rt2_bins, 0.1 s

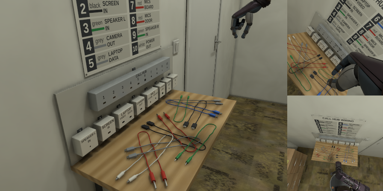R 416 79 1294, 0 0 -100, 100 0 0, 4, tips 13 27 105, 13 52 105, 6 37 63, -8 34 55, -18 33 50. Base. Camera 425 968 1422, 37 -84 -40, -92 -38 -5

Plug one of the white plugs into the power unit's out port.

0 138 130 120 130 127 130 242 128 128 128 128 128 128 128 128 128 128 128 128 128 128 128 128 128 128
